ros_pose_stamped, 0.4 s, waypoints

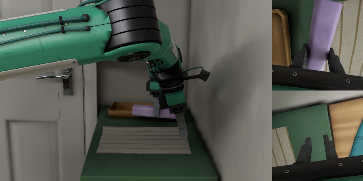R 710 -65 980, 25 -8 -97, -34 -94 0, 26. L 792 306 922, 1 1 -100, -55 -83 -1, 43. Base. Camera 265 -937 1332, 32 92 -24, 94 -33 1
right_pose: {position: {x: 0.7099, y: -0.0648, z: 0.9800}, orientation: {x: 0.976, y: -0.171, z: 0.130, w: 0.021}}
right_gripper: {position: 0.0264}
left_pose: {position: {x: 0.7918, y: 0.3059, z: 0.9222}, orientation: {x: -0.957, y: 0.289, z: -0.003, w: 0.005}}
left_gripper: {position: 0.0427}
base: {forward: 0.0000, left: 0.0000, turn_left: 0.000}

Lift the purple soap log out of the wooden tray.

right_pose: {position: {x: 0.7097, y: -0.0648, z: 0.9800}, orientation: {x: 0.976, y: -0.171, z: 0.130, w: 0.020}}
left_pose: {position: {x: 0.7540, y: 0.2614, z: 0.9216}, orientation: {x: -0.845, y: 0.534, z: 0.000, w: 0.004}}
left_gripper: {position: 0.0328}
base: {forward: 0.0000, left: 0.0001, turn_left: 0.000}
